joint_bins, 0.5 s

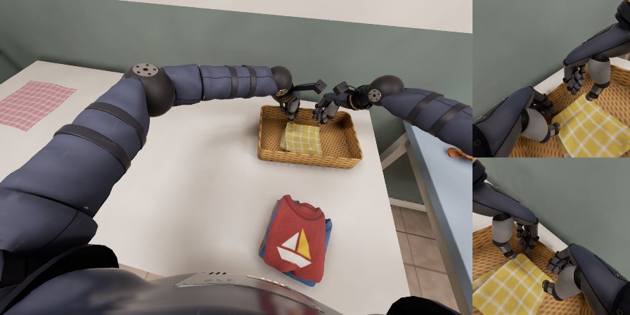R joints 78 48 -89 82 -99 44 -152, 646 -211 73, -9 24 -97, 97 22 -3, 20, tips 15 29 124, 21 64 125, 4 65 125, -13 65 122, -28 67 109. L joints 86 2 -102 62 70 -45 62, 647 -122 72, -10 -24 -97, -97 26 3, 20, tips 15 -29 124, 21 -64 125, 4 -64 125, -13 -65 121, -28 -67 109. Torso joints 655. Base. Head 8 56. Camera 121 10 554, 55 8 -83, 14 -99 0

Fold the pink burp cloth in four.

149 148 130 169 98 154 178 55 128 128 128 128 128 128 128 128 128 128 128 128 128 128 128 157 146 126 175 118 101 157 53 128 128 128 128 128 128 128 128 128 128 128 128 128 128 128 129 128 128 128 128 128
